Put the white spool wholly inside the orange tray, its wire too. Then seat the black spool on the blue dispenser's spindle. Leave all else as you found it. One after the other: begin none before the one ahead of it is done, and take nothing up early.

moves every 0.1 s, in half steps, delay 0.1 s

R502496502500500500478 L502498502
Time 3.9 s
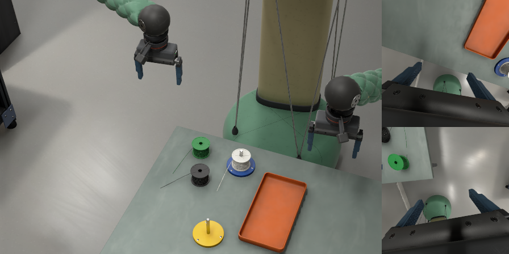C545 R468815615500600500403500526110e403774723 L588827550500600500403500526110e668819636

R513498491 L502498502
R530502476
R552506455
R573508437
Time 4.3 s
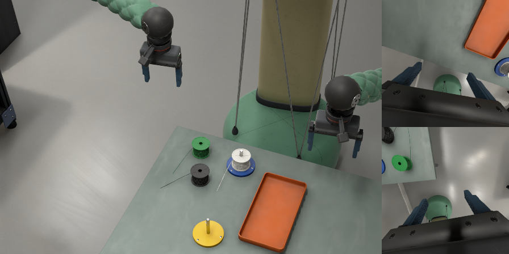C545 R471816611500600500403500526088e405775720 L588827550500600500403500526110e668819636

R584508427 L504498501
R585508426
R584508427e569534403
R586508428e573532406 L501496504
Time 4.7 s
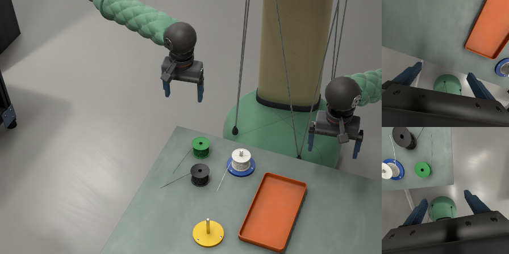C545 R488818596500600501403500526088e416782701 L588827549500600500403500526110e668819636

R584508429e576524408
R584508427e578516409 L500496502
R582512427e579514413
R584516427e582512417
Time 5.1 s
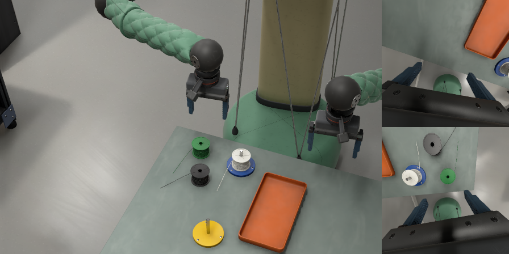C545 R506821580500600501403500526088e430787683 L588827550500600500403500526110e668819636

R580524429e581512425
R576530432e582510431
R565534445e573510445
R545532461e556510463
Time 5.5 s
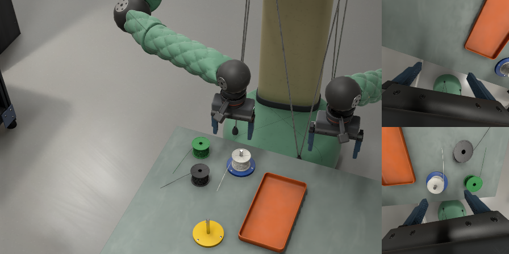C545 R523827565500600501403500526088e446789668 L588827549500600500403500526110e668819636

R521520482
R507506495
hold
hold
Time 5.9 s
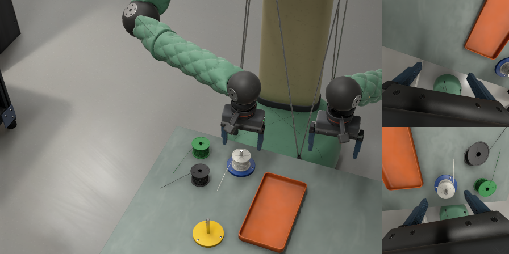C545 R527831561500600501403500526088e453790663 L589827550500600500403500526110e668819636

R498498502
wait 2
R499496504
hold
L500496502
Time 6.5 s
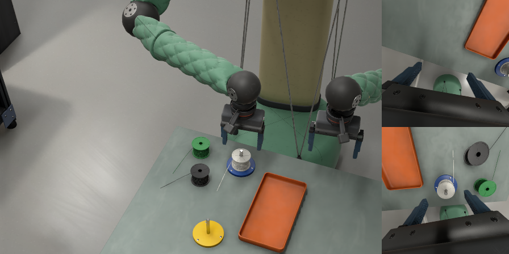C545 R527831561500600500403500526088e453790663 L588827549500600500403500526110e668819636

R498496502
hold
R498500502
R498520502
R498542502500500500487
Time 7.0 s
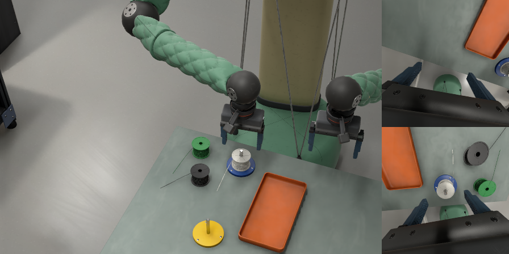C545 R527832561500600500403500526088e453790663 L589827549500600500403500526110e668819636

R499558504
R499564504e520526506
R498552502
R500532502
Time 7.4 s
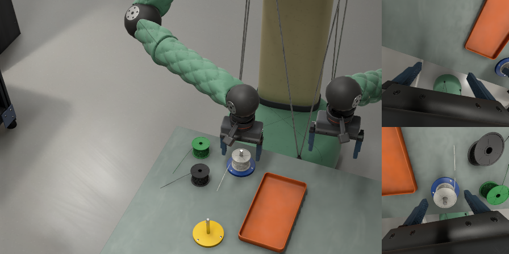C545 R527844562500600501403500526088e454794665 L589827549500600500403500526110e668819636

R500514502
hold
hold
R498496502498500500460
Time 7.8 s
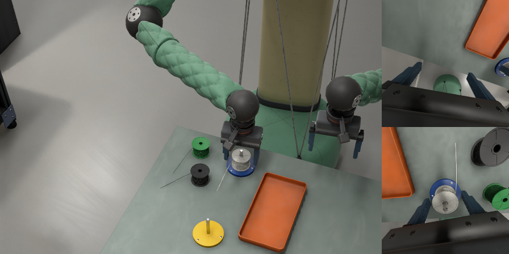C545 R527848561500600500403500526075e455795666 L589827549500600500403500526110e668819636

R498498502498500500460 L498498502
R498498502500500500460
R500498502500500500490
R500498502500500500490
R500498502500500500490
hold
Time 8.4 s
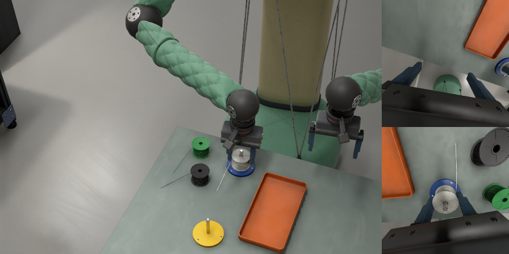C545 R527847561500600500403500526054e455795666 L589827549500600500403500526110e668819636

R498498502
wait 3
R500476502
R500452502
R498422502e499478482
R500404500e502474477
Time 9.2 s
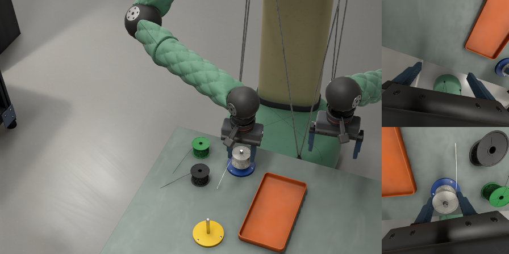C545 R527843561500600500403500526054e454794665 L589828549500600500403500526110e668819636

R511404482
R525424459500498500500
R536456434500496500500
R544480420500496500500
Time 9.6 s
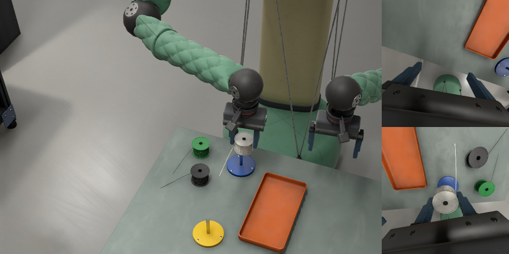C545 R529826557500600500403500525054e456787659 L589827550500600500403500526110e668819636

R549492415500496500500e591472431
R548496413498496500500e597472434
R547506417498496500500
R544516420498496500500
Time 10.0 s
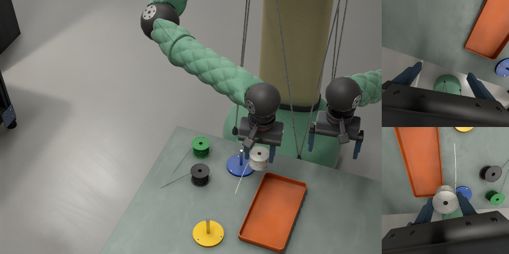C545 R539824539500600501403500522054e471781646 L589828549500600500403500526110e668819636

R534542436498496500500
R524560455
R512560477
R505544493
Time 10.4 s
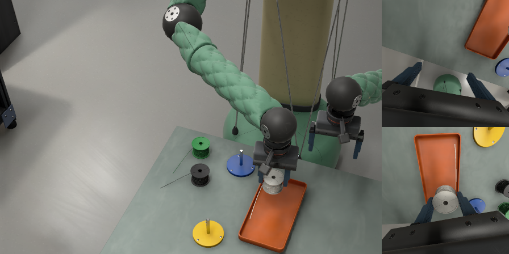C545 R546832525500600501402499520054e487777638 L589828549500600500403500526110e668819636

R498522502
hold
hold
hold
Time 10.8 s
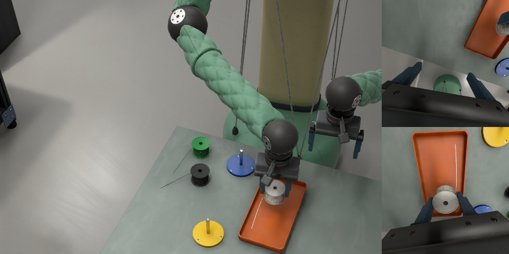C545 R547839524500600500402500520054e490778638 L589827549500600500403500526110e668819636

R498510502e529506494
R498524502
R499536504
R498532502
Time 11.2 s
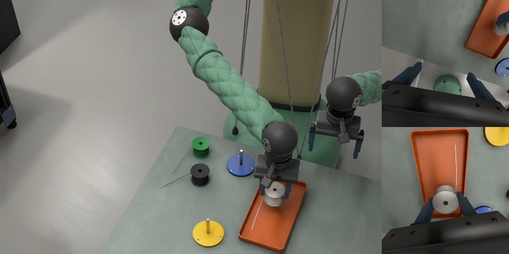C545 R547842524500600500402500520054e491780638 L589828549500600500403500526110e668819636

R499526504
R501516504
R501508504
R498502502500500498521
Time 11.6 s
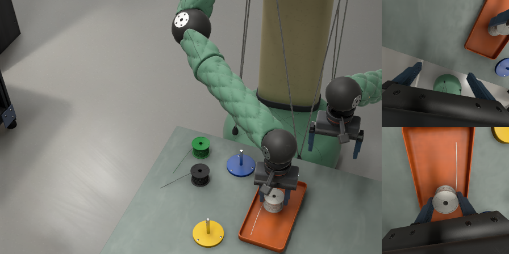C545 R547848524500600500402500520054e493782639 L589827549500600500403500526110e668819636

R498500502
R498500502500500500500
hold
hold
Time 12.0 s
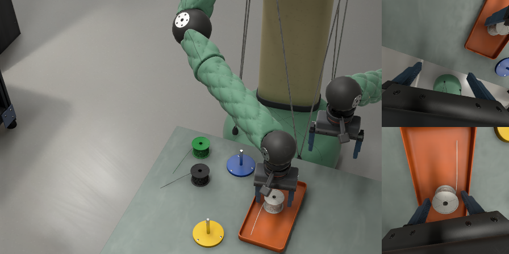C545 R547849524500600500402500520075e493782639 L589828549500600500403500526110e668819636

hold
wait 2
R499494504
hold
hold
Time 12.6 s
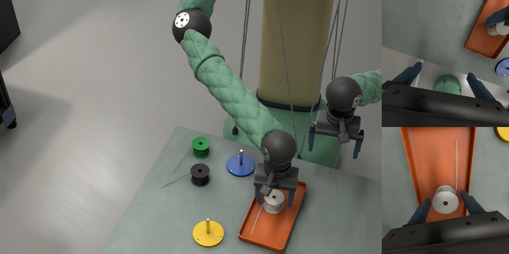C545 R547849524500600500402500520075e493782639 L589827549500600500403500526110e668819636

hold
R499472504
R497444505500500500513
R483416509e488476492
R467410519e469480500
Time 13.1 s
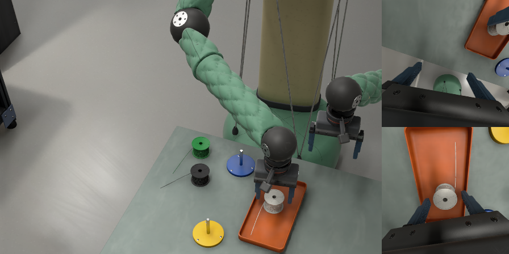C545 R547844524500600500402500520075e491780639 L589828549500600500403500526110e668819636

R437432533e444492515
R413462545e428502528
R395486555e419512542 L498496502
R397494555e423512546
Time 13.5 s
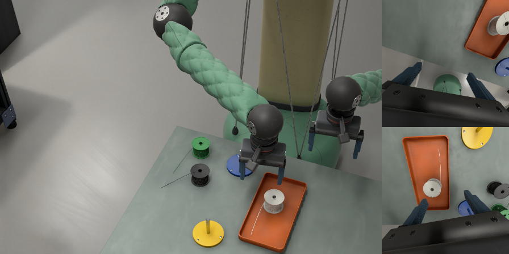C545 R533830531500600500402500520088e471780646 L589827549500600500403500526110e668819636

R399500554e428512547
R397500555e428510549
R400508554e434510549
R404518551e441510550
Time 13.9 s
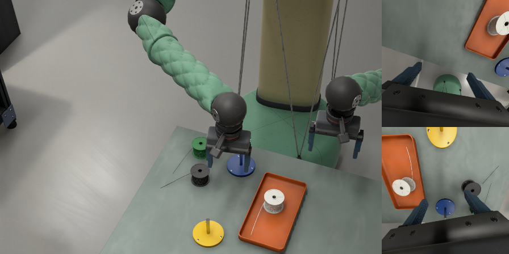C545 R514830541500600500402500520088e457782655 L589827549500600500403500526110e668819636

R426522541e461510538
R448518528
R476510515
R493502505 L502498502
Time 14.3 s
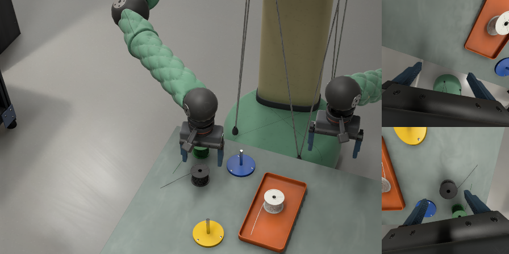C545 R498834549500600500402500520088e445784665 L588827550500600500403500526110e668819636

hold
hold
R500496502 L500496502
hold
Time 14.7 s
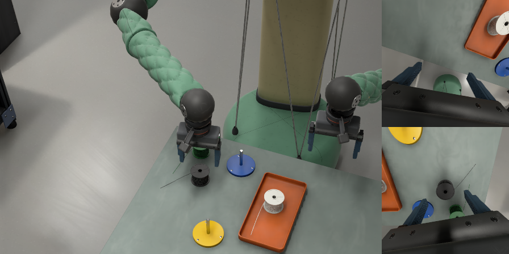C545 R497835549500600500402500520088e445784665 L588827549500600500403500526110e668819636

hold
R502496500
hold
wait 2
R499516504
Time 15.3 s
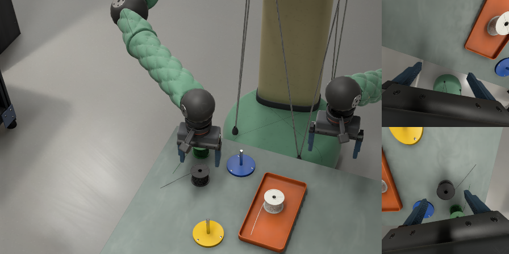C545 R497835549500600500402500520088e445784665 L589827549500600500403500526110e668819636

R499536504500500500487
R499554504
R498554502
R498546502
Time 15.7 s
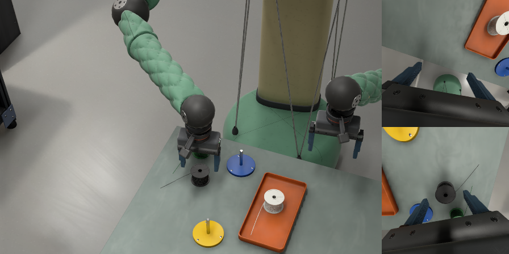C545 R497842549500600500402500520075e446786666 L588827550500600500403500526110e668819636

R500530502e524518495
R502514502
hold
R500496502
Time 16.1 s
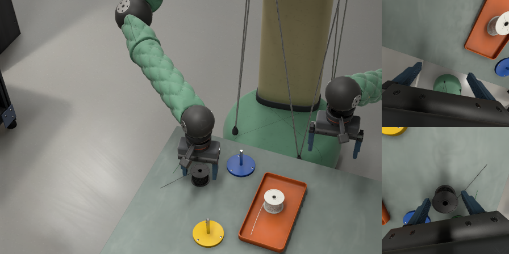C545 R497850549500600501402500520075e448789667 L588827549500600500403500526110e668819636

R500496502498500500460
R500496502498500500460
R500498502500500500460
R500498502500500500460
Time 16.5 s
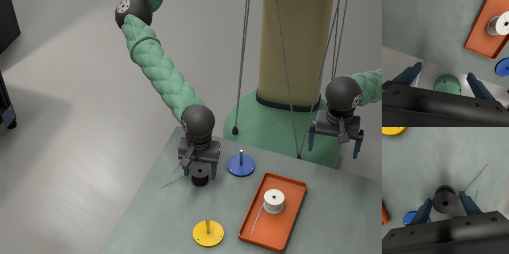C545 R497850549500600500402500520056e448789667 L588827549500600500403500526110e668819636

R500498502500500500490
R500498502500500500490
R500498502500500500490
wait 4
R500476502
R500450502
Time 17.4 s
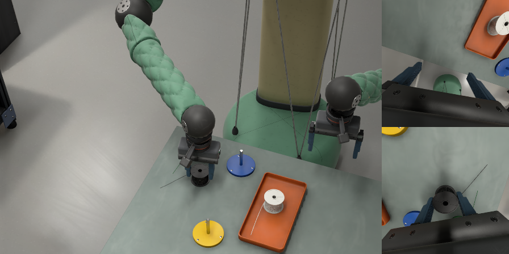C545 R497850549500600500402500520054e448789667 L588827549500600500403500526110e668819636

R503418504
R512404508
R538412517e508484480
R564432526
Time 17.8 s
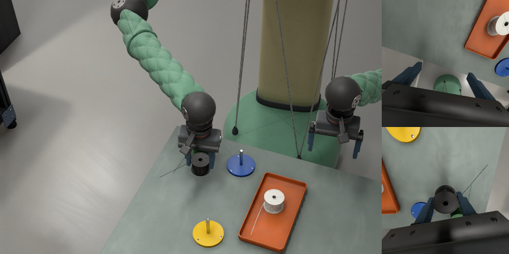C545 R498836550500600500402500520054e444784666 L588827549500600500403500526110e668819636

R587462536
R591484537
R593502539e540526486
R584506535
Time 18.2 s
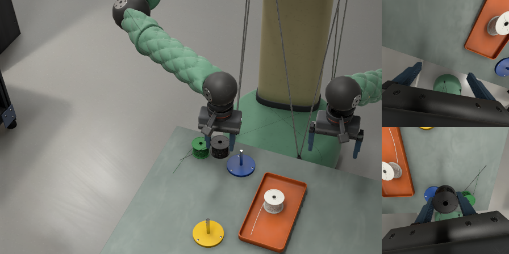C545 R514827556499600500402500520054e447784664 L589827549500600500403500526110e668819636

R554514524
R527518513
R509514506
hold
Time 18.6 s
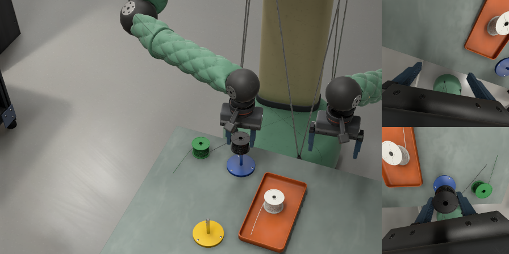C545 R527831561500600500402500520054e452789663 L589827549500600500403500526110e668819636

hold
hold
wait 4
R497498505
R497502505
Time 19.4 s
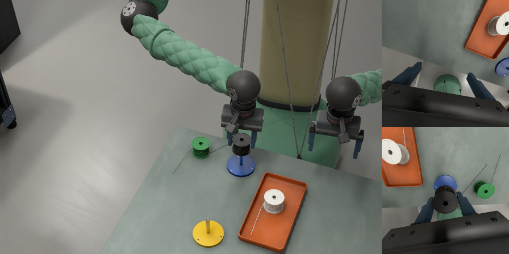C545 R527831561500600500402500520054e452789663 L589827549500600500403500526110e668819636

R498508502
R500516502
R500526502
R498538502500500500500
